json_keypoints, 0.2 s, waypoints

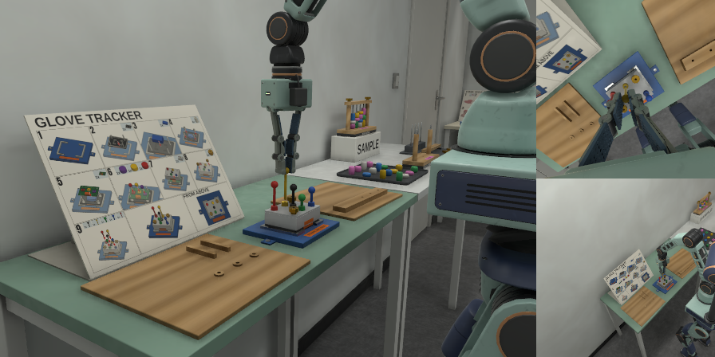R 446 -14 967, 0 0 -100, -37 -93 0, 13. Base. Camera -53 812 1147, 54 -82 -22, -83 -55 1
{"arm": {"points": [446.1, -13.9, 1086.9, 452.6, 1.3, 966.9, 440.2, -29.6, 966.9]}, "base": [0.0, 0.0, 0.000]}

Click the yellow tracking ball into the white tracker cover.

{"arm": {"points": [447.8, -12.7, 1084.9, 452.8, -2.0, 964.7, 442.8, -26.9, 965.1]}, "base": [0.0, -0.1, 0.000]}
